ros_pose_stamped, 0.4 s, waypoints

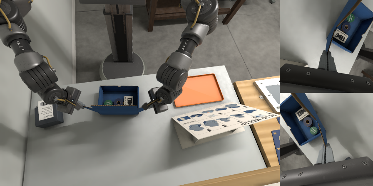R 657 -150 189, 0 25 -97, 95 -30 -8, 2. L 661 191 189, -1 -25 -97, -95 -29 8, 2. Base. Camera 862 101 910, -35 5 -94, 2 100 4
right_pose: {position: {x: 0.6575, y: -0.1503, z: 0.1887}, orientation: {x: -0.802, y: -0.584, z: -0.073, w: 0.102}}
right_gripper: {position: 0.0018}
left_pose: {position: {x: 0.6608, y: 0.1905, z: 0.1890}, orientation: {x: 0.799, y: -0.588, z: 0.073, w: 0.105}}
left_gripper: {position: 0.0018}
base: {forward: 0.0000, left: 0.0000, turn_left: 0.000}

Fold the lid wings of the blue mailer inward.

right_pose: {position: {x: 0.6379, y: -0.1407, z: 0.1901}, orientation: {x: -0.882, y: -0.456, z: -0.091, w: 0.079}}
right_gripper: {position: 0.0004}
left_pose: {position: {x: 0.6406, y: 0.1823, z: 0.1903}, orientation: {x: 0.879, y: -0.461, z: 0.089, w: 0.082}}
left_gripper: {position: 0.0000}
